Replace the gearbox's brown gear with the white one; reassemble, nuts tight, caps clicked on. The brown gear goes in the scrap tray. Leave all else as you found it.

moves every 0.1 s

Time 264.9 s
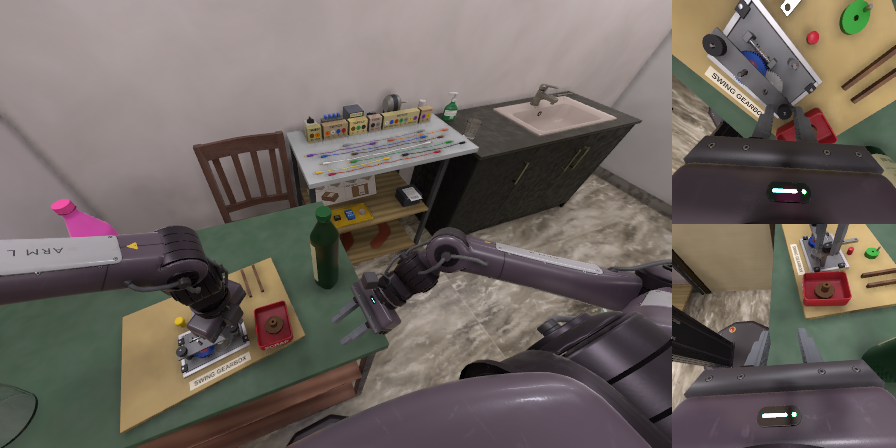C547 R501645303429564471462500592040e612580286 L441651307500600500536500593028e398536267

L499492499
L499484500500499500517
L496480504500495500500
L491481510500489500500
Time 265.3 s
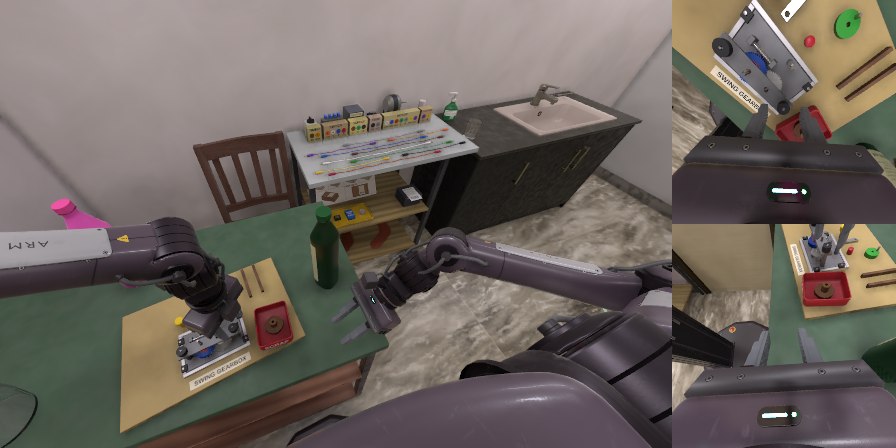C547 R501645303429564471462500592040e612580285 L440646308500600500533500595045e397533265

L482488521500481500500
L475497531500474500500
L471504537500471499500
L470510539500470500500
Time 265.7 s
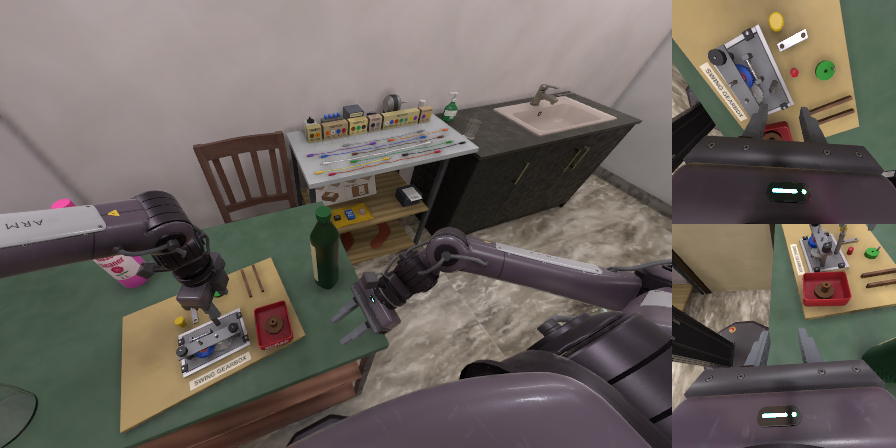C547 R501645303429564471462500592040e612580286 L430644321500600500497500600045e397535266

L472519537500470500500
L476527531501472500500
L483528521501478500500
L489523513501485501500
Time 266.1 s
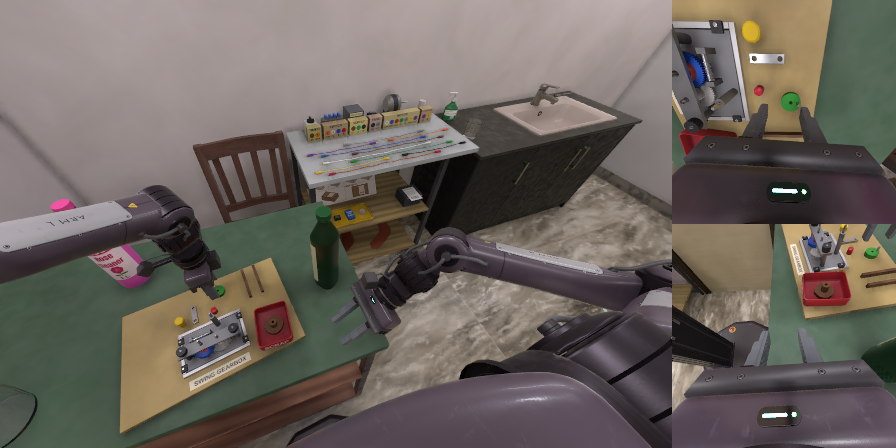C547 R501645303429564471462500592040e612580285 L420654335501600499457501590045e402547272

L495515505501493501500
L499509500
hold
hold
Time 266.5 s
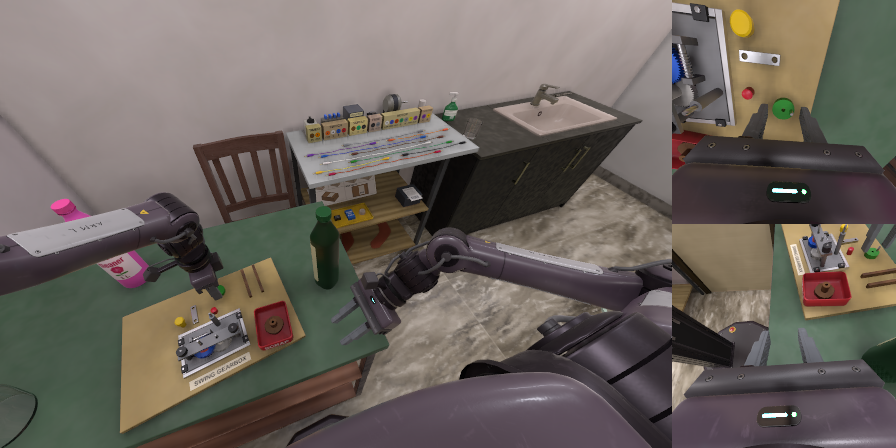C547 R501645303429564471462500592040e612580285 L419659336500600500452500588045e404551273

L499499499
hold
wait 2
L501504499500503500500
L502508499500506500500
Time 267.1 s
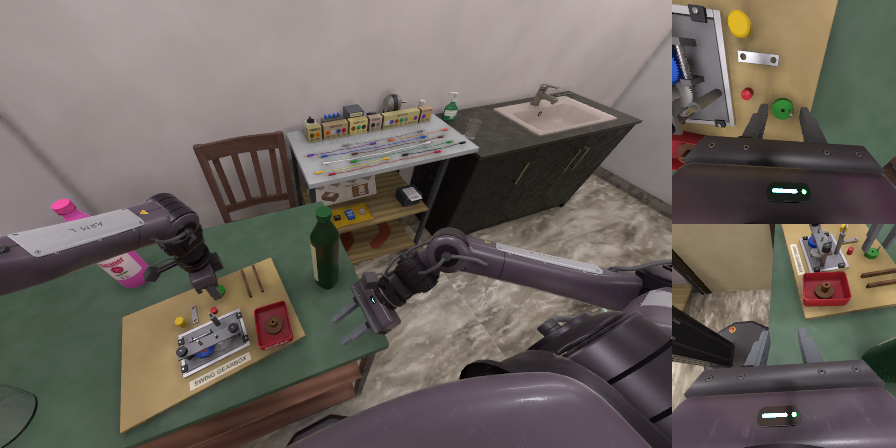C547 R501645303429564471462500592040e612580285 L419660337500600500453500588045e404551274

L502509498500505500500
L500506499
hold
L500500498
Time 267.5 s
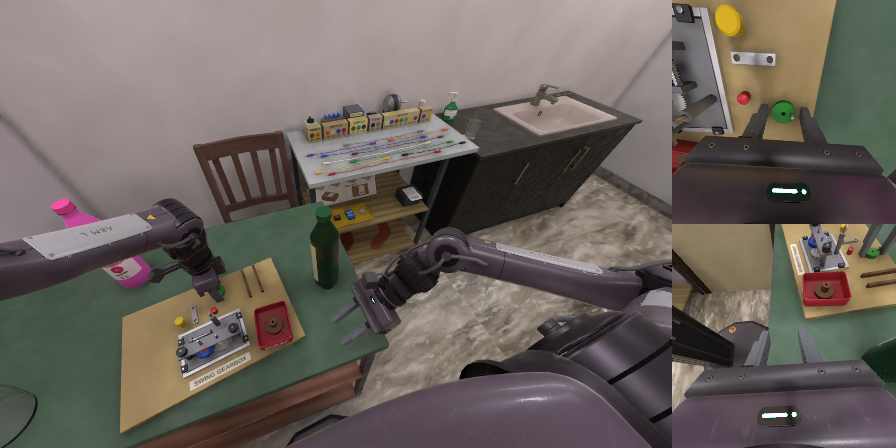C547 R501645303429564471462500592040e612580285 L420663337500600500457500590045e405553274

L500500498500500500479
hold
hold
hold
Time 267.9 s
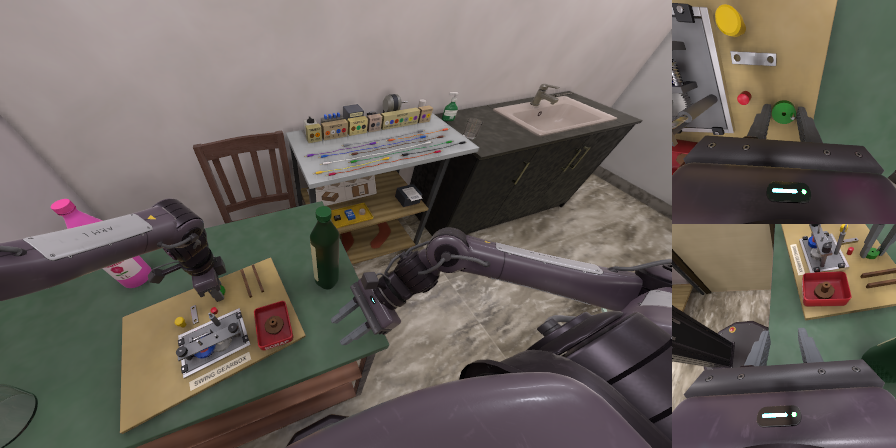C547 R501645303429564471462500592040e612580285 L420663337500600500457500590034e405553274

hold
hold
L499498498
L500491497
L501481495
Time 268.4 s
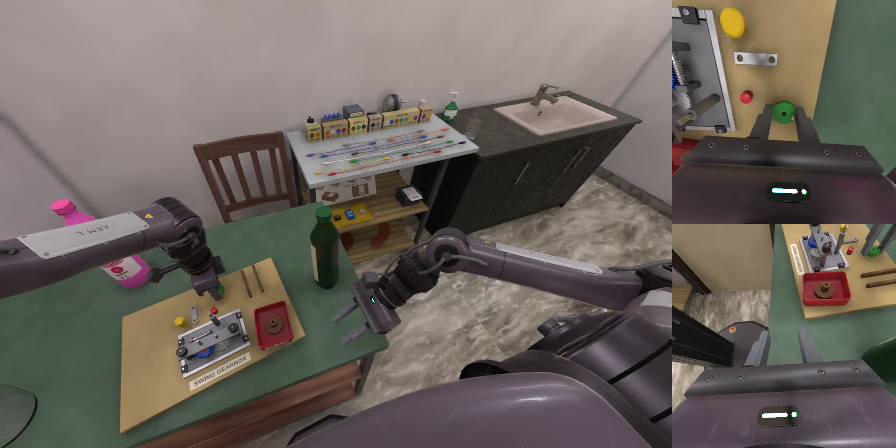C547 R501645303429564471462500592040e612580285 L420660336500600500457500590033e405552274

L504469487e487484490
L508461478500499499500
L511463467
L514471460500499500500
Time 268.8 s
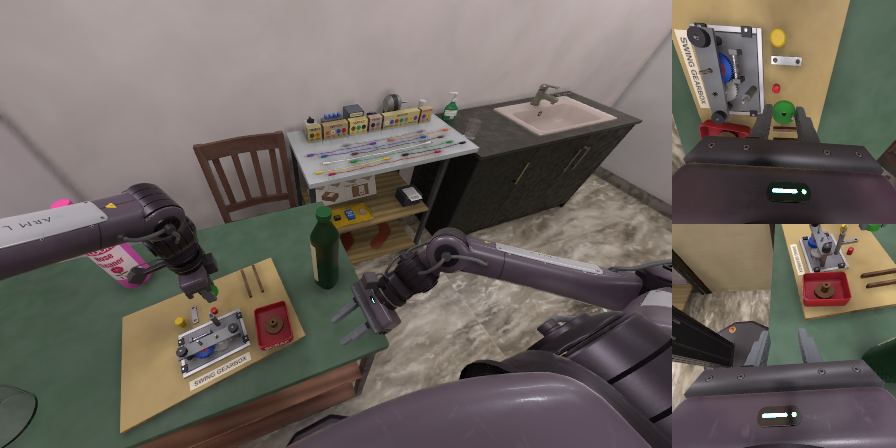C547 R501645303429564471462500592040e612580285 L424645325500600501456500590033e396542266

L516484456
L517495457499498500500
L514500461
L512500468
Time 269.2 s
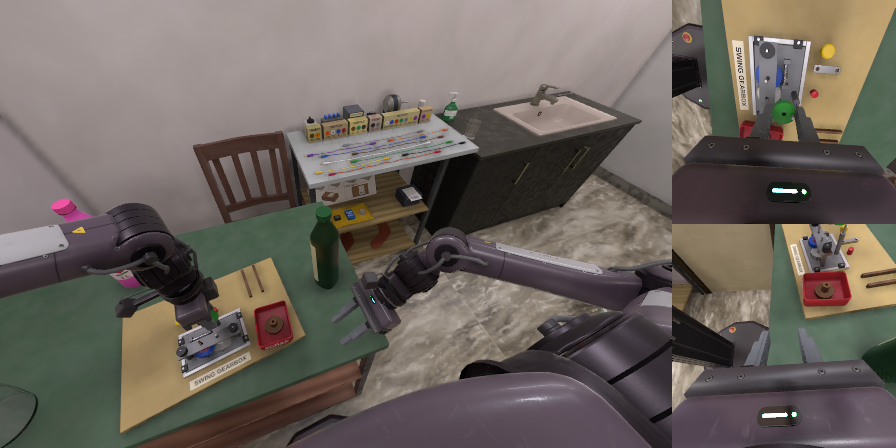C547 R501645303429564471462500592040e612580285 L430643308500600500454500589033e388540258

L508504477
L504508486500499500500
L502510493
L501510497
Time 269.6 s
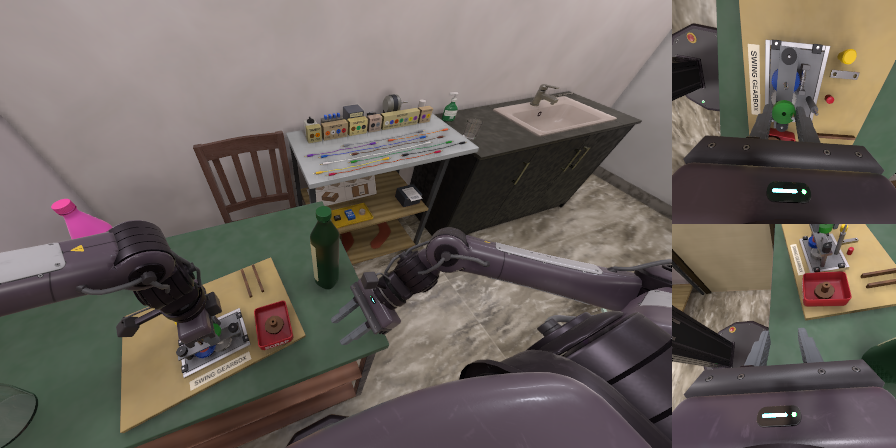C547 R501645303429564471462500592040e612580286 L432646303500600500454500589033e387541256

L500507499
L500504499
hold
hold
hold
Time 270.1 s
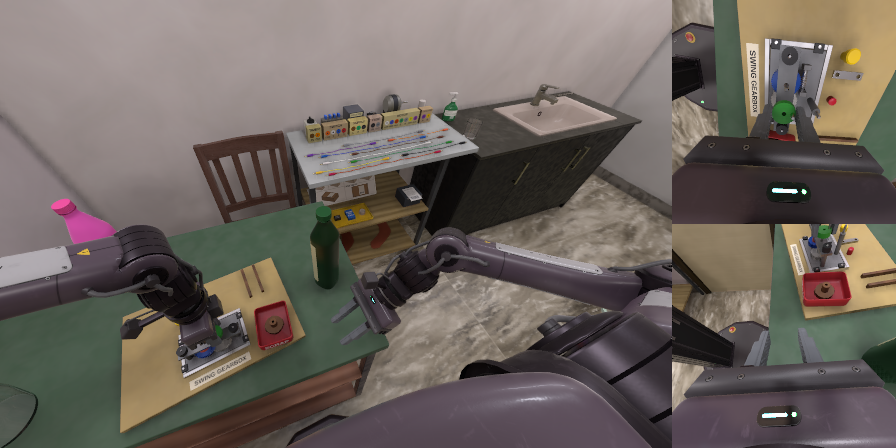C547 R501645303429564471462500592040e612580286 L432648303500600500454500589033e387543257

L500501499500502500500
L500502500500503500500
L500503499
L499503499
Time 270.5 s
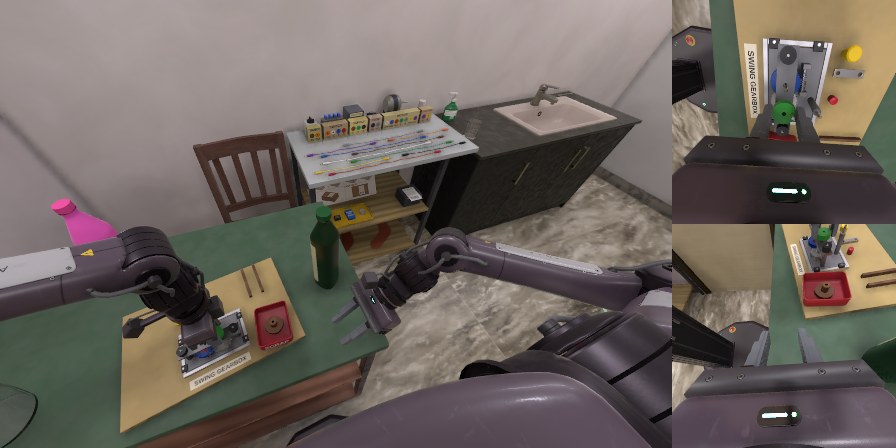C547 R501645303429564471462500592040e612580285 L433649303500600500456500590033e387543257

L499503499
L500503499
L500502499
hold
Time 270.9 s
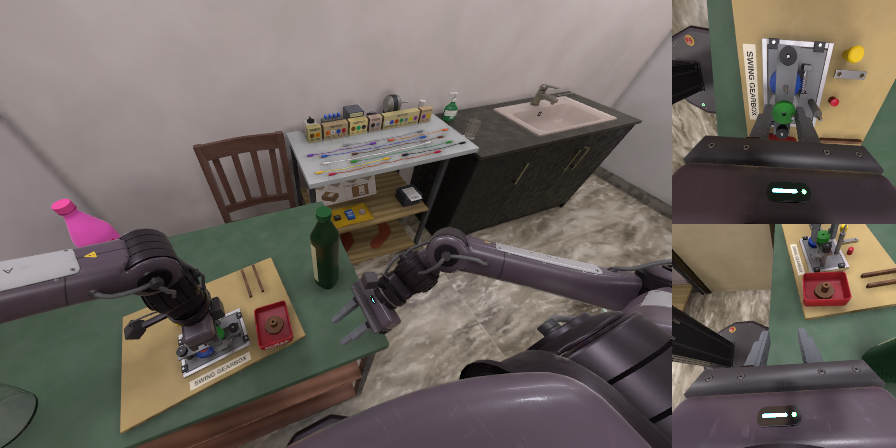C547 R501645303429564471462500592040e612580285 L432651303500600500456500590033e387544258

hold
L500501499
L500503499e501499502
hold
hold
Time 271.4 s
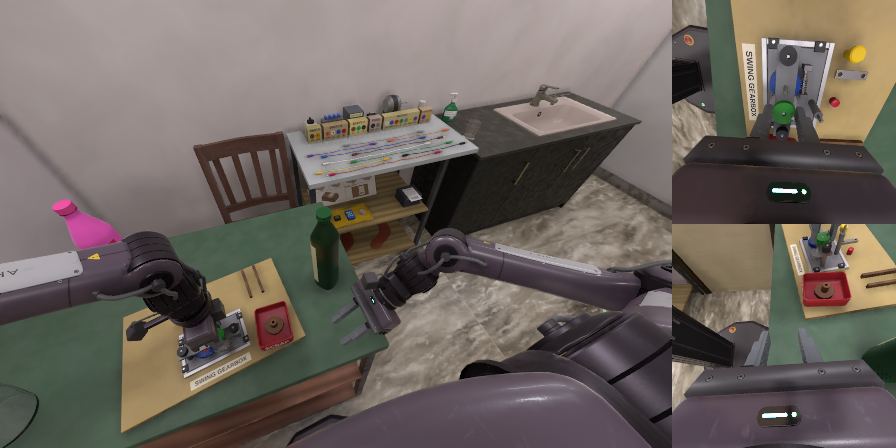C547 R501646303429564471462500592040e612580285 L432652303500600500456500590033e388544258

hold
hold
L500500499500500500513
hold
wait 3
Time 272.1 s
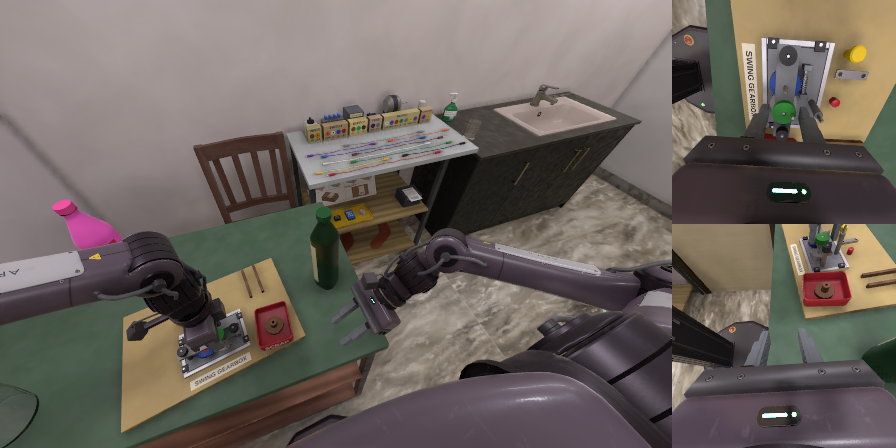C547 R501646303429564471462500592040e612580285 L432652303500600500456500590046e388544258

hold
L499495499
L499487499
L497481500500500500488
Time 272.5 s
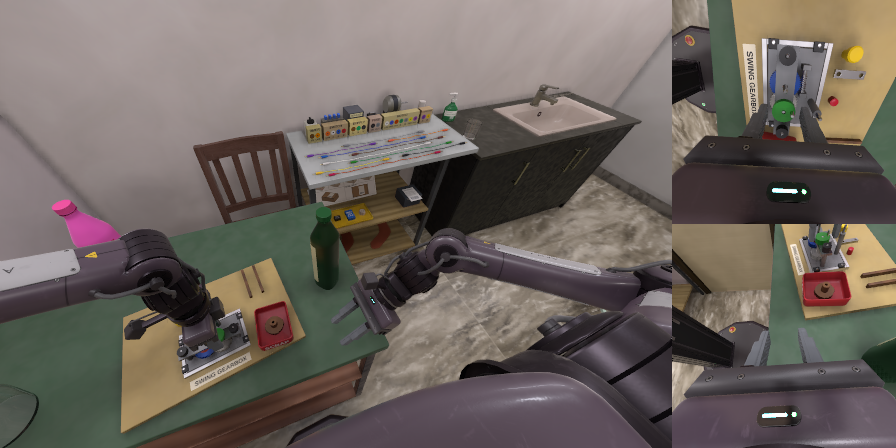C547 R501646303429564471462500592040e612580285 L432650303500600500456500590046e387543258

L493480502
L484485504
L473493509
L465499512
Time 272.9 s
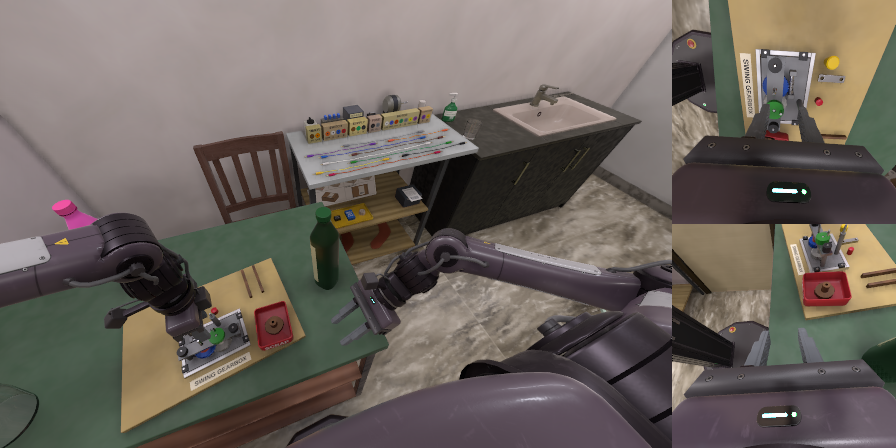C547 R501646303429564471462500592040e612580286 L425644306500600500456500590034e385540254

L460500514
L461504514501499500500
L466513512
L474520508
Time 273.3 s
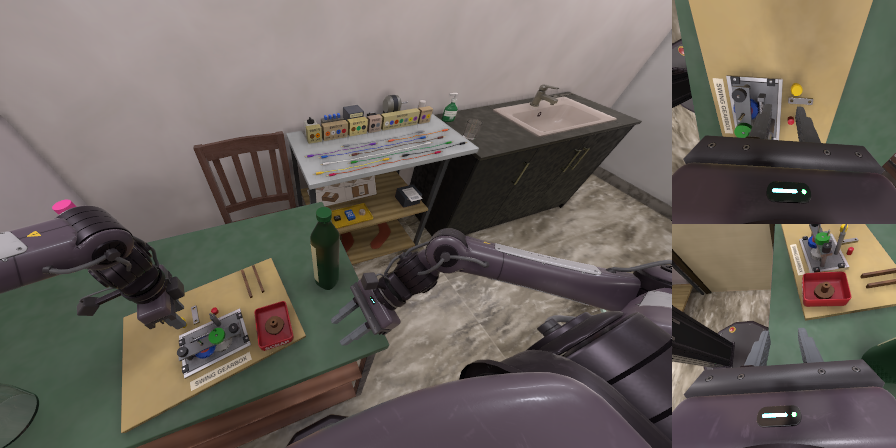C547 R501646303429564471462500592040e612580285 L409647312500600500455500589034e384541252

L483521505
L491518502
L497512501
L499505499
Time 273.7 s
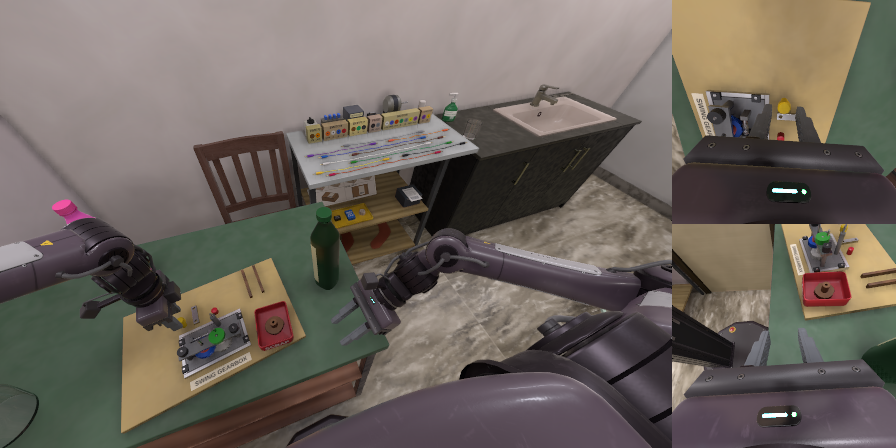C547 R501646303429564471462500592040e612580285 L404654314500600500455500590034e384546254

L500501499
hold
hold
L501506499
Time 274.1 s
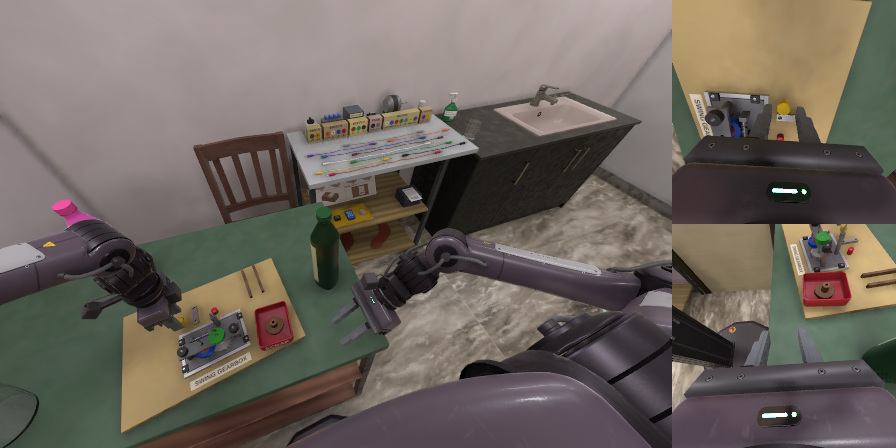C547 R501646303429564471462500592040e612580285 L404655314500600500455500589034e384546254

L501512499
L501513499
L500509499500500500476
L500504499
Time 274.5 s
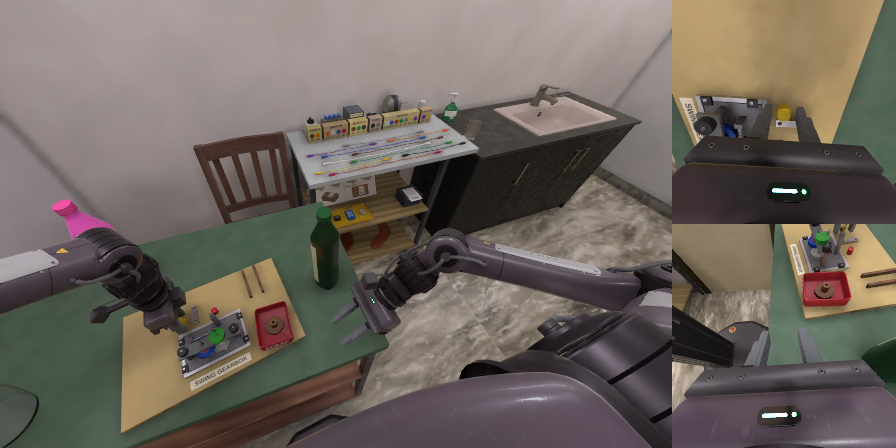C547 R501646303429564471462500592040e612580285 L405660314500600500455500589034e385549255

hold
hold
hold
hold
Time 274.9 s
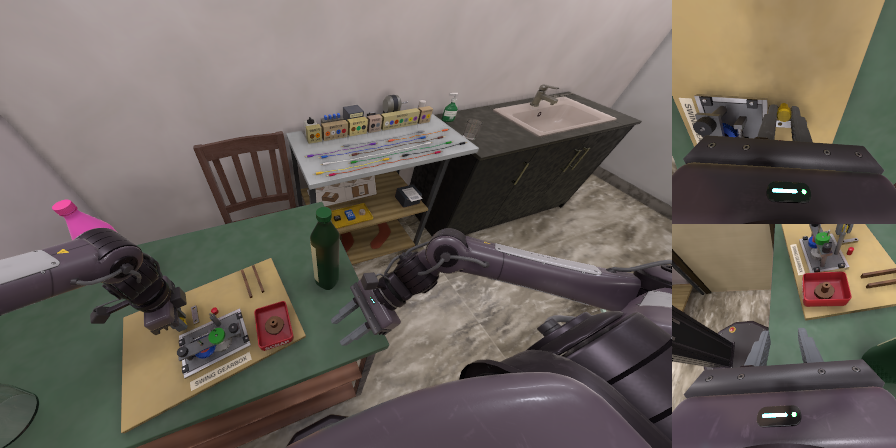C547 R501646303429564471462500592040e612580285 L405660314500600500455500589019e385549255

L501499498
L505492495
L512482490e497488494
L522469482500499500500e497481492
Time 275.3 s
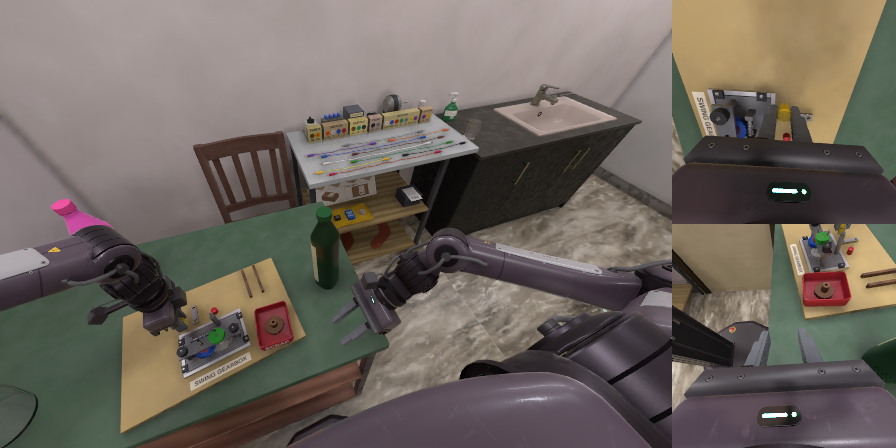C547 R501645303429564471462500592040e613580285 L409655311500600500455500589019e384546253

L531460475
L535462474
L532472475
L523485482
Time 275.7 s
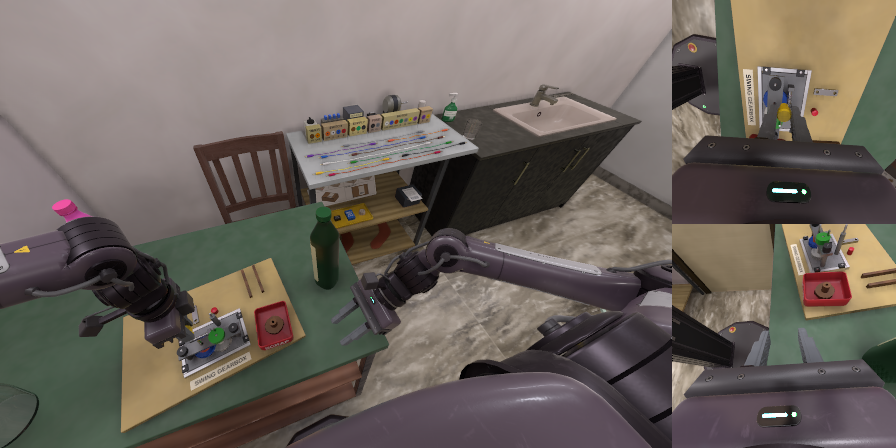C547 R501645303429564471462500592040e612580286 L422641301500600501455499589019e382538248

L514495489
L507502495
L502505498
L500505499500499500500
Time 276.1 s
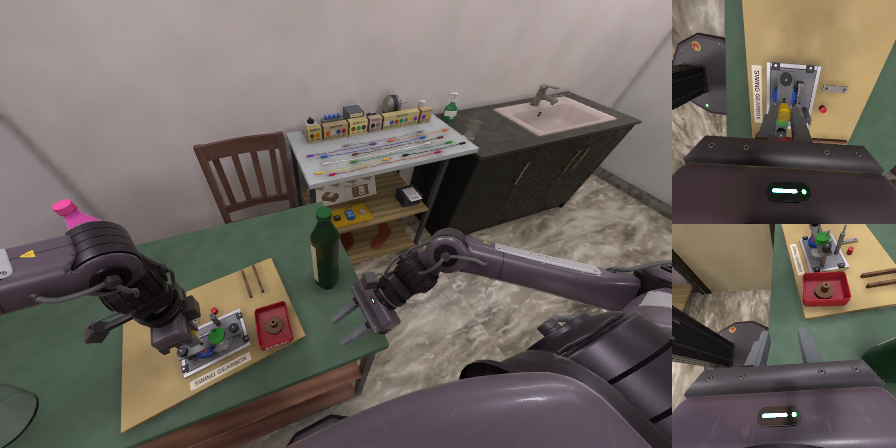C547 R501646303429564471462500592040e612580285 L425642299500600500455500589019e382538249

L500503499
hold
hold
hold
L500501499
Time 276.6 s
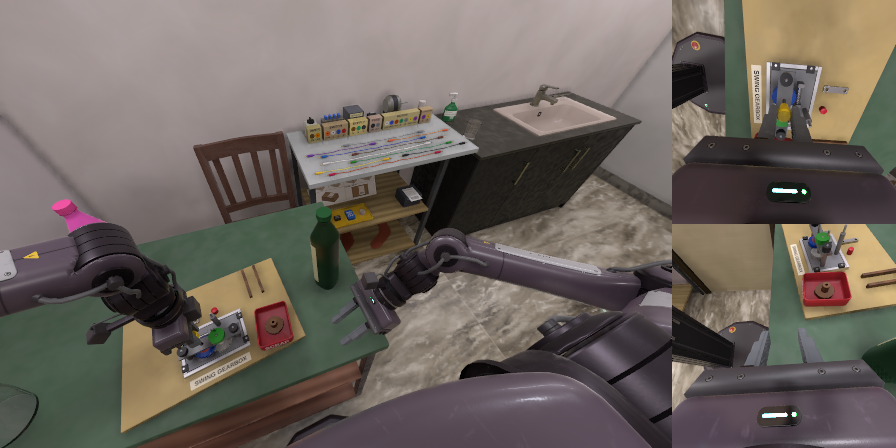C547 R501646303429564471462500592040e612580285 L425642299500600500454500589019e382539249

L500502499
L500503499
L500503499
L500504499
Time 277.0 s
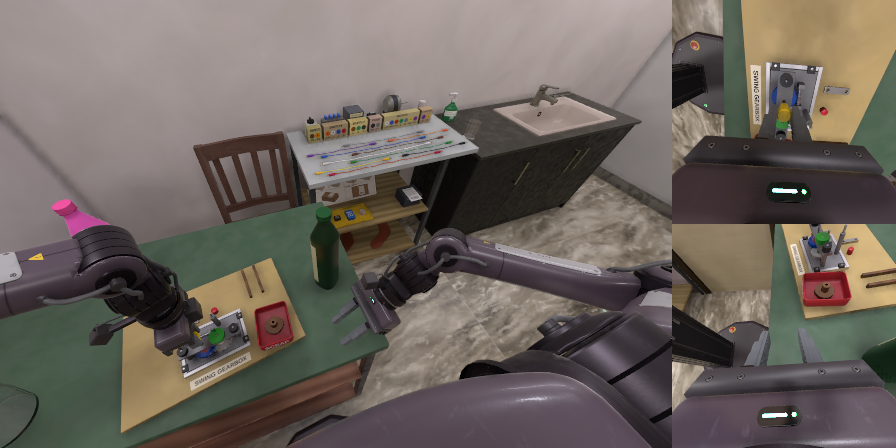C547 R501646303429564471462500592040e612580285 L425644299500600500454500589019e382540250

L500504499
hold
hold
hold
L500502499
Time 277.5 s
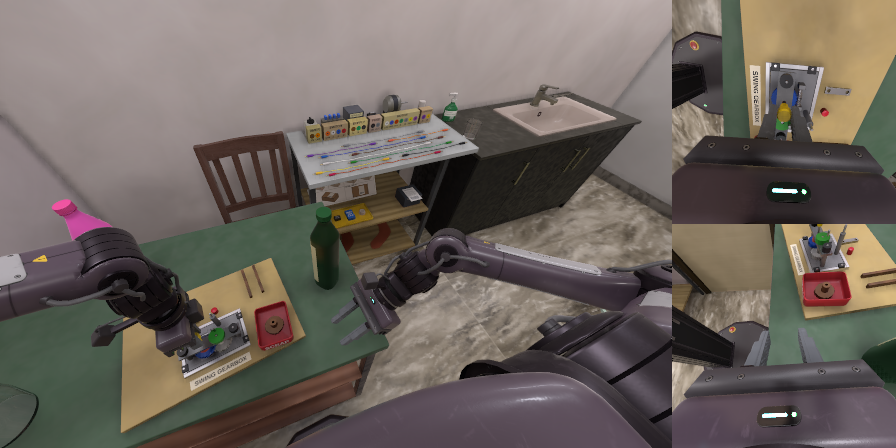C547 R501645303429564471462500592040e612580285 L425645299500600500454500589019e382540250

L500504499
L499505499
L499504499
L500504498
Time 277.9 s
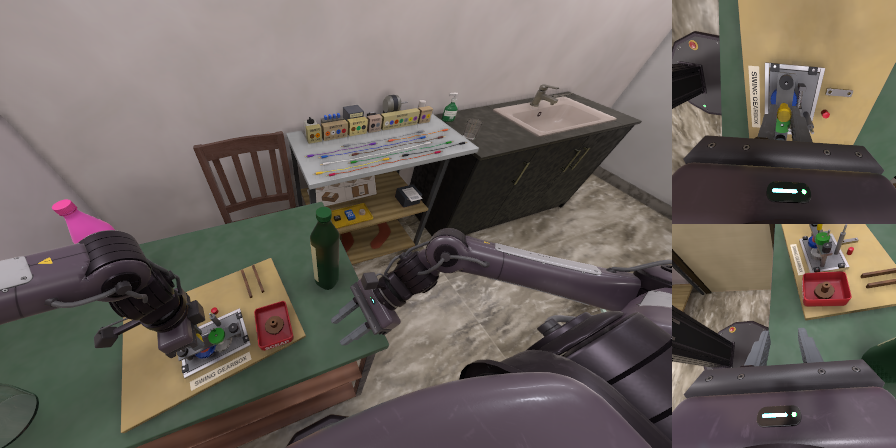C547 R501646303429564471462500592040e612580286 L425647299500600500454500589019e382541250

L500506499
L500509499
L500511499
L499513499
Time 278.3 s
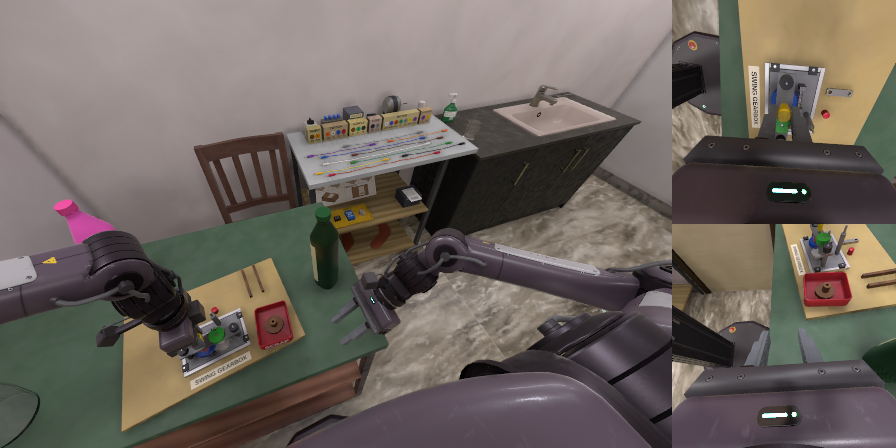C547 R501646304429564471462499592040e612581287 L425647300499600500454500589019e382542252

hold
hold
L499510499
L499507498
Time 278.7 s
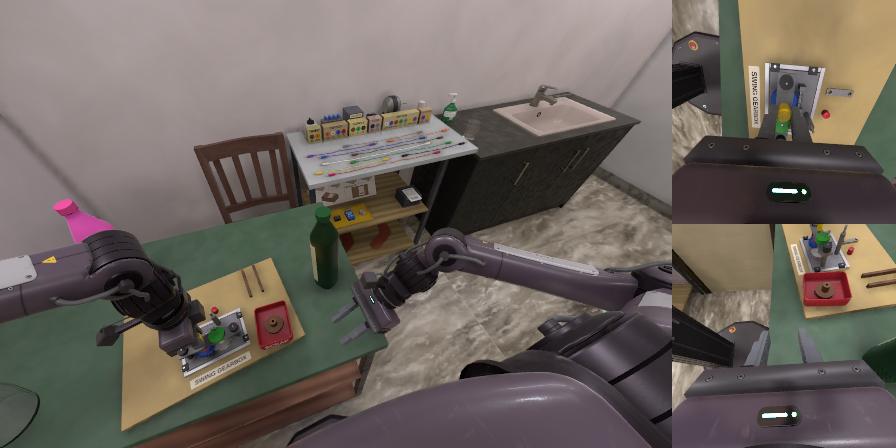C547 R501646304429564471462499592040e611581287 L424647300500600500454500589019e382542252

L499504498
L500503499
hold
L500503499
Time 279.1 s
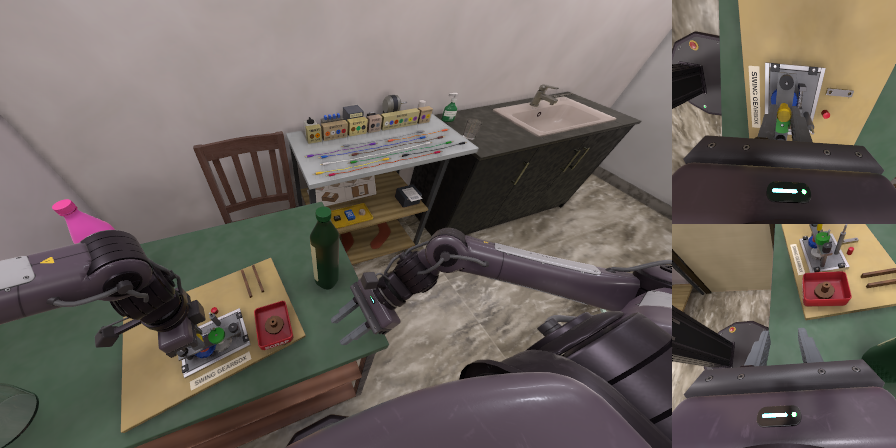C547 R501645303429564471462500592040e612581286 L425647300500600500454500589019e383542251

hold
L500502499
L500500499
L500497499
hold
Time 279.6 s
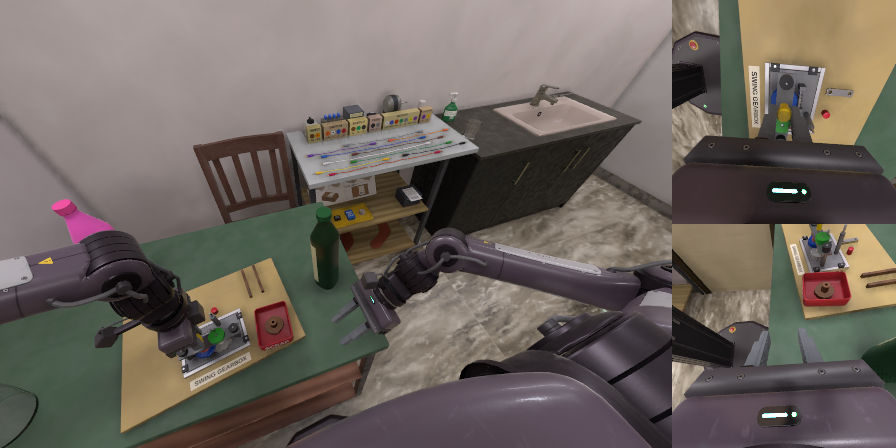C547 R501645303429564471462500592040e612580285 L425647299500600500454500589019e383542250

hold
hold
L500497499501500500515
hold
L500498499500500500500
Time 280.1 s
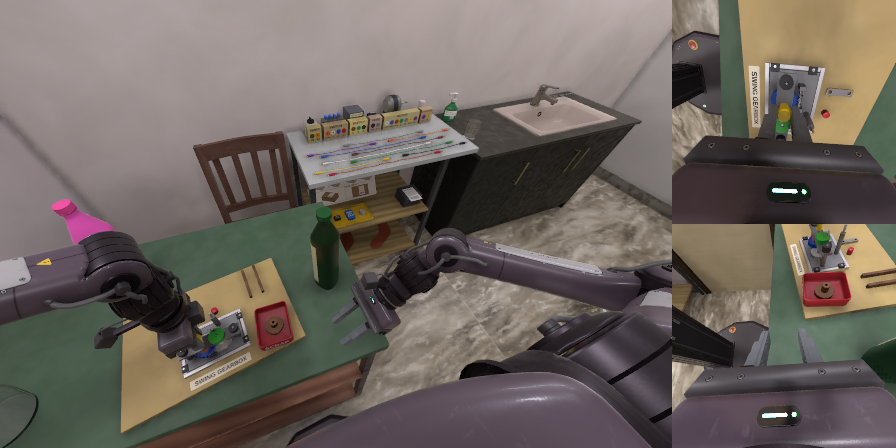C547 R501645303429564471462500592040e612580285 L425647299500600500454500589019e382542250

hold
hold
hold
L499495499
